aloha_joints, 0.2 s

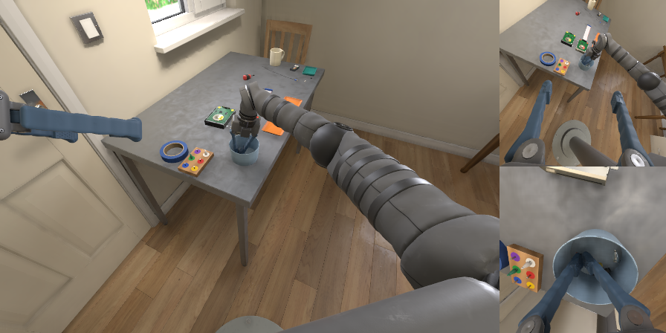R joints 72 10 -70 36 -132 94 5, 715 -120 27, 4 20 -98, -18 -96 -21, 0. L joints 75 55 -29 144 -128 112 25, 405 149 421, 58 -47 -66, -45 -87 22, 124. Camera 97 -18 625, 65 -16 -74, -23 -97 0
[1.311, 0.960, -0.513, 2.505, -2.226, 1.952, 0.430, 1.00, 1.256, 0.175, -1.224, 0.621, -2.298, 1.635, 0.083, 0.00]

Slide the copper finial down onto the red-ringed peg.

[1.311, 0.960, -0.514, 2.505, -2.226, 1.952, 0.430, 1.00, 1.264, 0.147, -1.227, 0.590, -2.298, 1.632, 0.085, 0.00]
